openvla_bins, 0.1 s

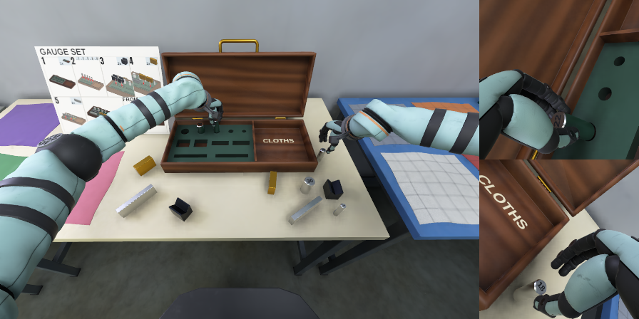R 276 -47 605, 0 63 78, -9 -77 63, 36, tips 13 15 105, 18 63 105, 4 64 105. L -85 -136 679, -3 60 80, -42 72 -56, 15, tips 13 -25 104, 18 -53 105, 3 -53 105. Base. Head 0 43. Camera 518, 0 -63 -77

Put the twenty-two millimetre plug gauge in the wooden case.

128 128 128 128 128 128 113 128 128 128 128 128 128 128 128 128 128 129 129 128 128 128 2 127 128 129 128 128 128 128 128 128 128 128 128 128 128
